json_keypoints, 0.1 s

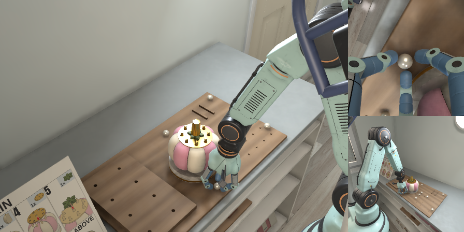R 327 52 32, 10 2 -99, 99 4 10, 27, tips 0 -21 147, 19 11 147, -19 11 146. Base. Camera -87 742 970, 50 -58 -65, -75 -67 2
{"arm": {"points": [314.8, 50.0, 151.7, 303.9, 51.0, 29.9, 350.8, 52.8, 34.8], "thumb": [0.0, -21.0, 146.6], "index": [19.3, 10.8, 146.5], "middle": [-18.7, 10.9, 146.5]}, "base": [0.0, 0.0, 0.000]}

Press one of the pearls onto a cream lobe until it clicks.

{"arm": {"points": [314.7, 50.0, 148.6, 308.1, 51.2, 27.3, 346.6, 52.7, 31.4], "thumb": [0.0, -16.0, 146.6], "index": [16.1, 9.3, 146.5], "middle": [-15.5, 8.7, 146.4]}}
